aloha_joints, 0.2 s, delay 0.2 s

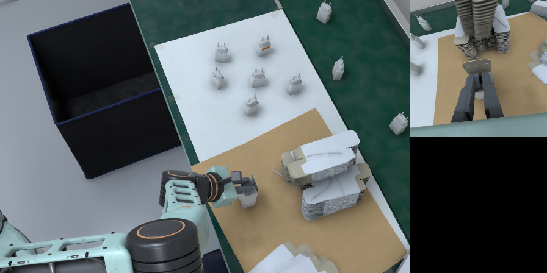R joints -26 79 37 106 15 -58 136, 411 534 97, 58 58 -57, 71 -70 0, 12. Torso joints 266. Camera 517 73 1280, -20 40 -89, 90 43 -1
[-0.454, 1.372, 0.653, 1.851, 0.257, -1.019, 2.377, 0.15, 0.266]

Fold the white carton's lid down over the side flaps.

[-0.428, 1.270, 0.689, 1.924, 0.311, -0.993, 2.349, 0.15, 0.266]
